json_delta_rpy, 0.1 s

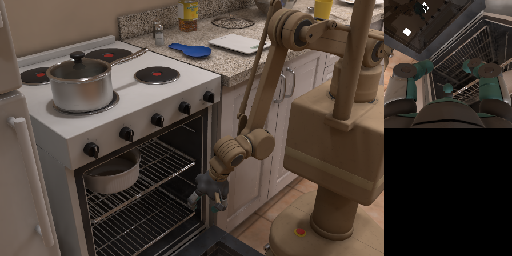R 213 559 602, 32 13 -94, 87 34 35, 61, tips 0 -40 120, 35 20 119, -36 21 120. Camera -439 1291 1414, 61 -63 -49, -72 -69 0

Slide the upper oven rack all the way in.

{"arm": {"position": {"x": 0.3, "y": 0.4, "z": -0.3}}}
